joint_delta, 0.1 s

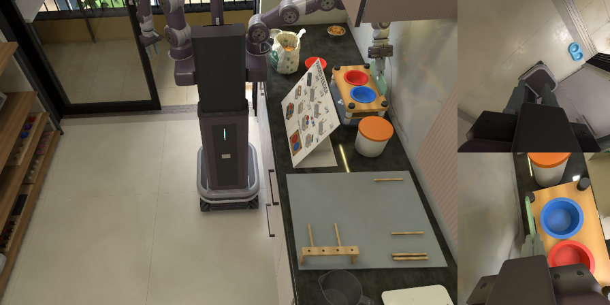R joints 98 56 -1 65 144 -56 -77, -130 -732 192, -51 -7 -86, 0 100 -8, 5. L joints 45 4 41 120 1 15 -6, 241 365 111, 0 0 -100, 64 -77 0, 36. Torso joints 765. Base. Camera -1449 -26 1260, 64 1 -77, -4 -100 -4

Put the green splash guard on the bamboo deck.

R500501504503495511510495 L500500500501500500501500
